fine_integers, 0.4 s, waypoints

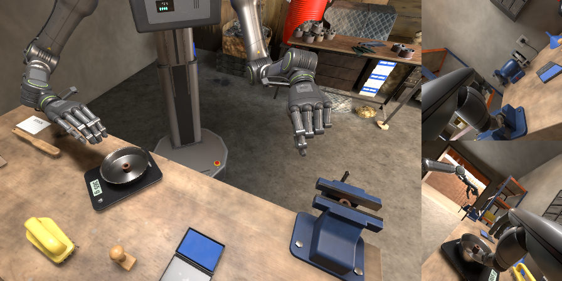R 524 -369 1010, 50 42 -76, 56 50 65, 47, tips 18 23 148, 25 88 149, 4 89 149, -15 89 145, -33 92 130. L 811 144 1085, 61 -10 -79, -66 50 -57, 38, tips 18 -17 148, 18 -95 149, 7 -52 88, -11 -48 79, -25 -47 70. Camera 1081 -176 1463, -67 21 -71, 31 95 -1
52363,-36939,101043,11099,24466,9007,4730,1796,2331,14767,2468,8819,14889,432,8863,14907,-1502,8912,14483,-3275,9176,13028,81132,14448,108519,-12417,22480,-5435,3844,1758,-1684,14806,1794,-9459,14941,689,-5158,8838,-1145,-4805,7857,-2520,-4696,7044

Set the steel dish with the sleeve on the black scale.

51393,-37608,106647,11305,24912,8332,6004,1799,1684,14768,2467,9463,14885,434,9491,14905,-1500,9531,14479,-3271,9786,13023,81146,14463,108517,-12425,22479,-5443,3843,1762,-1731,14806,1764,-9397,14936,734,-5218,8775,-1148,-4805,7867,-2492,-4699,7049
